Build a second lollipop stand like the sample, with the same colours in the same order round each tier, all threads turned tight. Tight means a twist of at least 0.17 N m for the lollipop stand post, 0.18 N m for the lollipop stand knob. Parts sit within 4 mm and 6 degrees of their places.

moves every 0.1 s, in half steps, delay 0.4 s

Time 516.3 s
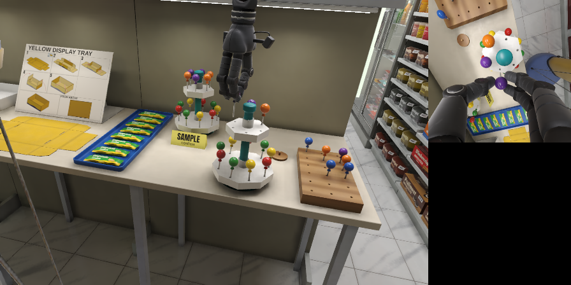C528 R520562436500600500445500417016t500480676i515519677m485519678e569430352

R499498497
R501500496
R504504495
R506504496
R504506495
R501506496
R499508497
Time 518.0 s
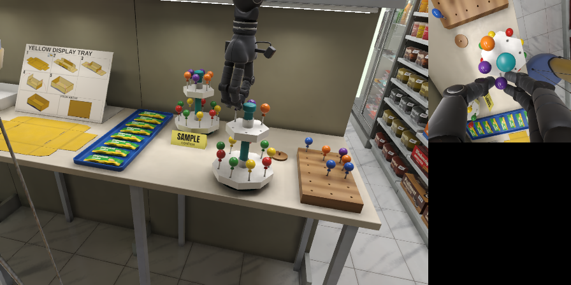C528 R522568436500600500445500417016t500480676i515519677m485519678e569431354

hold
hold
Rt500504499i500498500m500496499
Rt500501500i500499500m500499500
Rt500499500i500501500m500502500
Rt500497500i500503500m500503500
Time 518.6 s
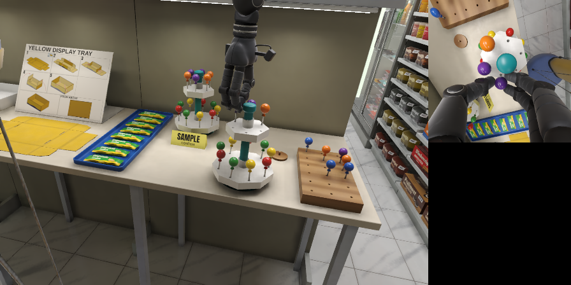C528 R522569436500600500445500417016t500480676i515519677m485519678e569431354

Rt500496500i500504500m500504500
hold
Rt500498500
Rt500499500i500501500m500502500
Rt500499500i500501500m500501500
hold
R497486497
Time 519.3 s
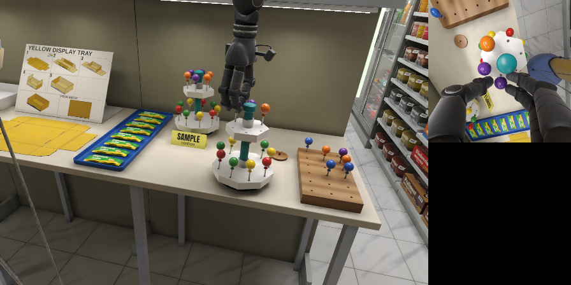C528 R522569436500600500445500417025t500475677i515523678m485523678e569431354

R497472497
R501456498
R503444497e498488474
R517442500500504500500
R542452502499510502500
R571470503499518502500
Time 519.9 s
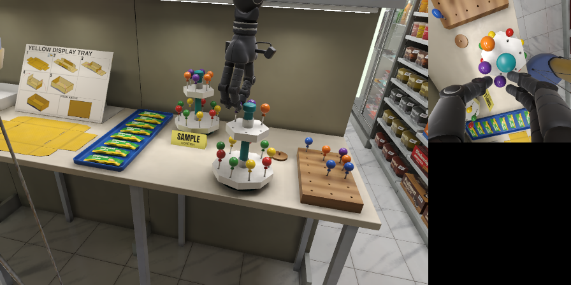C528 R522567436500600500445500417027t500474677i515524678m485524678e569430353

R594488505501528504500
R607504503501536504500e496488469
R608514501501540504500e498496476
R605524496501542504500e499500485
R600534492501544504500e501506492
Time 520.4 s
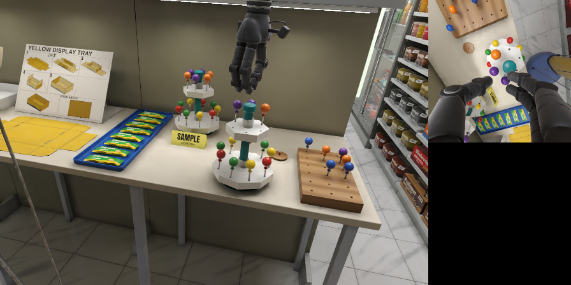C528 R531555437499600500439500421027t500474677i515524678m485524678e568425345

R594544490501546504500
R589552486499546504500
R589558486499548504500
R589560488498548506500
R589560488498546506500e509536524
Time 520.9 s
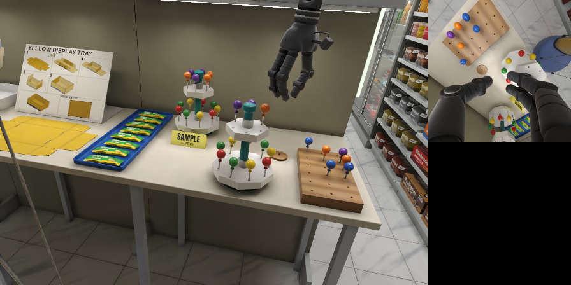C528 R559560437494600501414495449027t500474677i515524678m485524678e568423339

R587558488499542504500e509542530
R589556488497540503500e508544537
R591554487497538503500
R584554491497532503500
R571556491497524501500
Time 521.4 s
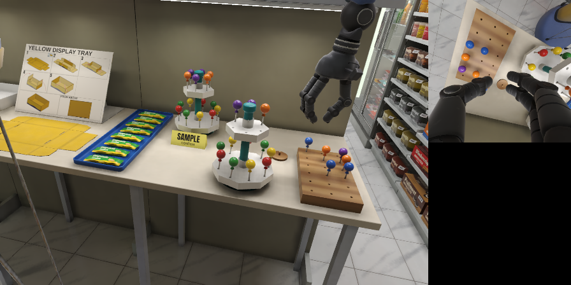C528 R583576434489599502401489490027t500474677i515524678m485524678e569429343

R549550494500514500500
R523538495501506498500
R505524498
R499512497
hold
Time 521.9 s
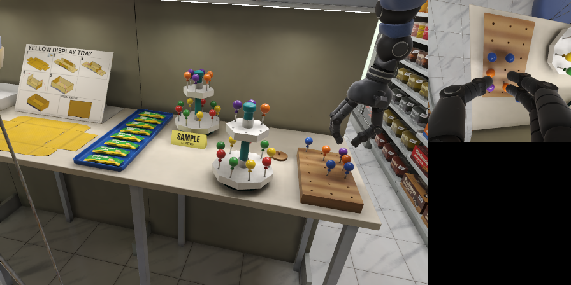C528 R608594431485599503404484522027t500474677i515524678m485524678e571440355

hold
R498498499
hold
hold
hold
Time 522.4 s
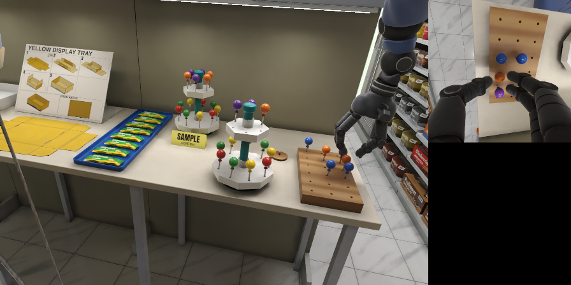C528 R610599431485599503404485524027t500474677i515524678m485524678e571442357

R499506497
R497516497
R496522499
R496524499
R496522499
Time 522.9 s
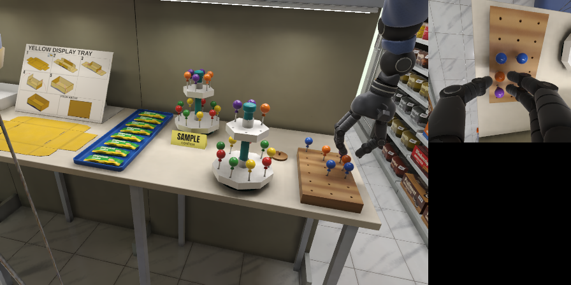C528 R610599431485599503404485524027t500474677i515524678m485524678e571442357

R496518499t500505500i500497501m500496500
R497510497t500506500i500496501m500495500
Rt500506500i500495500m500495500
Rt500501500i500498500m500499500
Rt500505498i500496499m500496499
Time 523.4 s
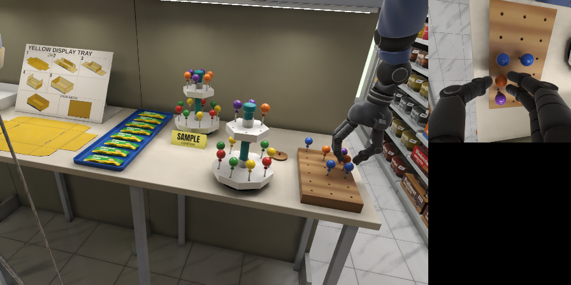C528 R610606431485599503404485523027t500474677i515524678m485524678e571444361

Rt500510496i500493497m500493497
Rt500513495i500490496m500490496
R499494497
R497480497
R497462497i500491497
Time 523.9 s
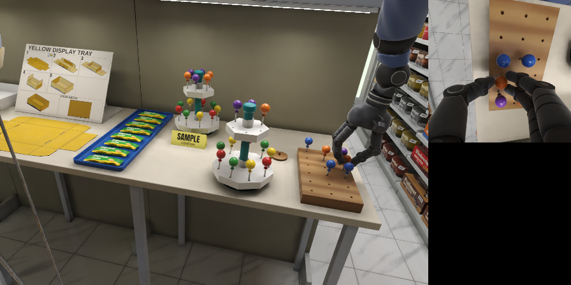C528 R609607431485599503404485524018t500480677i515520678m485520678e571445361

R497446497
R492434497e500486475
R472426495500502500500
R451422489
R429426486500504500500
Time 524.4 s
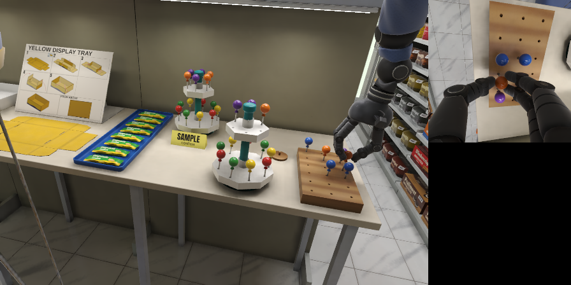C528 R609602431486599504404485524015t500481676i515519678m485519677e571443359

R412434485499506502500
R403440481499508502500e493476447
R402444479499508502500e492480449
R402446477501508503500e490480448
R402446477499508504500e490480454
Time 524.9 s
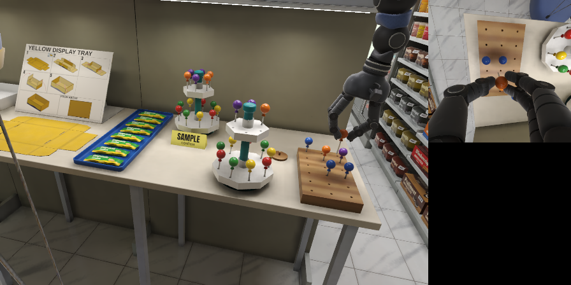C528 R598584429487599504404486526015t500481676i515519678m485519677e570433345

R405446476499508504500e490482456
R404444478499508502500e489482458
R403446475499508502500e488482460
R398452476499508504500e489486464
R396462477499510504500e491492470
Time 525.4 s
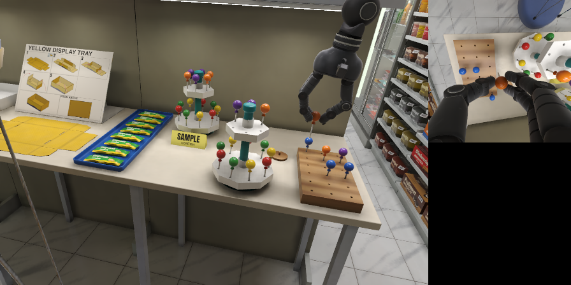C528 R572569424487599505407486533015t500481676i515519678m485519677e567425329

R393472480499510502500e495498479
R389480483499508502500e498502493
R389488485499506504500e502506501
R395492491499506504500e506510513
R407494500499506502500e510514520
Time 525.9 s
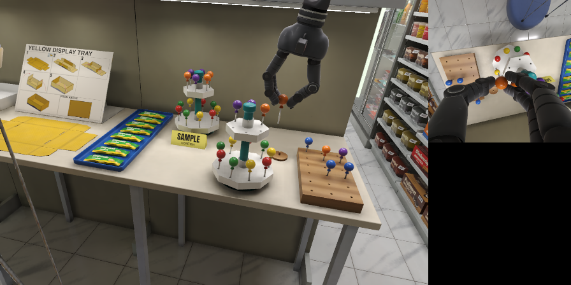C528 R546557417488599507410486541015t500481676i515519678m485519677e563420317

R432496515
R459500528499502502500
R489510543499502502500
R513520549499502502500
R515524535
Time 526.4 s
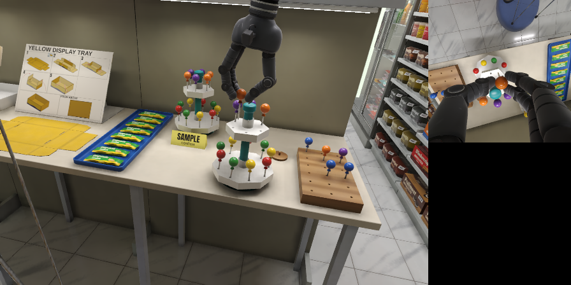C528 R520555415488599507412486546015t500481676i515519678m485519677e564422317

R509524516
R501514503
R499506497
hold
R498500499
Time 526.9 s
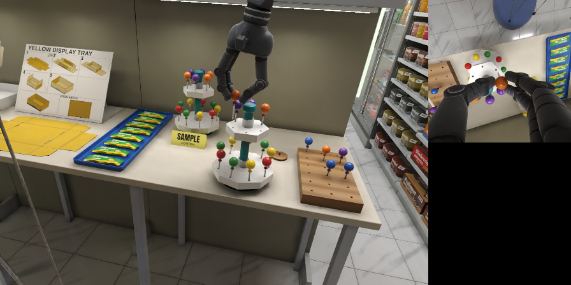C528 R520560425487599506413485547015t500481676i515519678m485519677e567426329

hold
hold
hold
hold
R497498497
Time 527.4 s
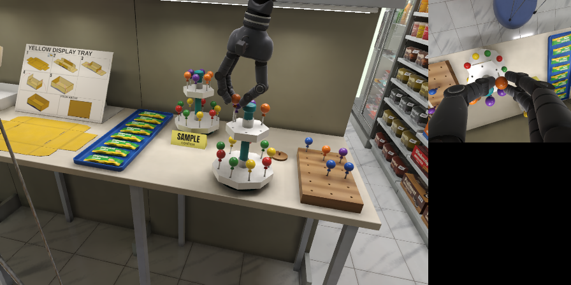C528 R520562425487599507413485547015t500481676i515519678m485519677e567427330

R498502493
R499506491
R499506491
R500506494
R499508496
R499508497e502508501
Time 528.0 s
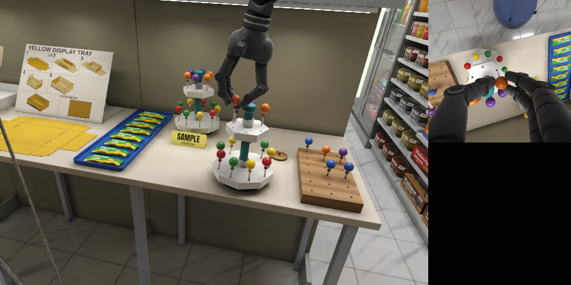C528 R520563425487599507413485547015t500481676i515519678m485519677e567427330

R498508499e503510499
R498508499
R496508499
R496508499
R496508501
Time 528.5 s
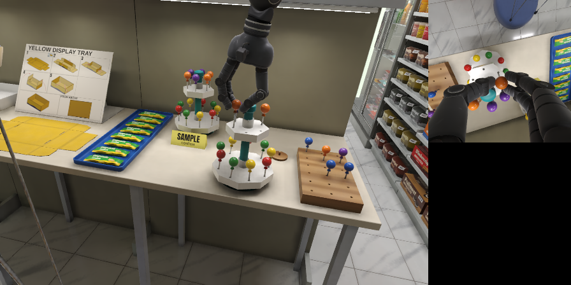C528 R520565424487599507413485547015t500481676i515519678m485519677e567427330

R497508501
R497508501
R497506501
hold
hold
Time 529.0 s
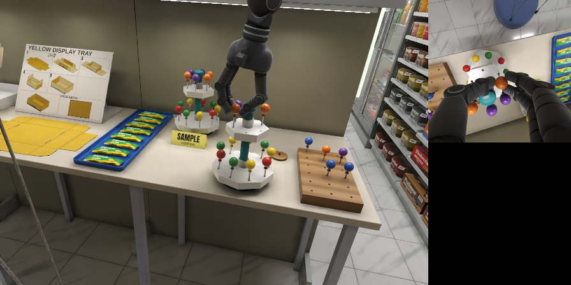C528 R520568424487599507413485547015t500481676i515519678m485519677e568429332

hold
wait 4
Rm500492498
Rt500505498i500496499m500496499
Rt500499500i500501500m500500499
Rt500498500i500502500m500501500
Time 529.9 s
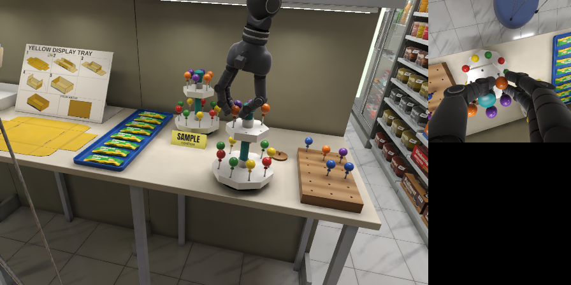C528 R520569424487599507413485547015t500481676i515519678m485519678e568429333

Rt500497500i500503500m500503500
R498496499t500497500i500504500m500504500
Ri500503500
Rt500497500i500501500
hold
Rt500498500i500501500
hold
R499486497
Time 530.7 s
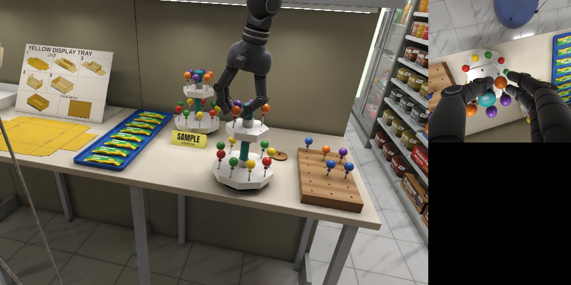C528 R520569424487599507413485547025t500477676i515524678m485523678e568429332

R499470496m500501500
R501452496
R505442498
R525444500500504500500
R549456504498510499500e493486470
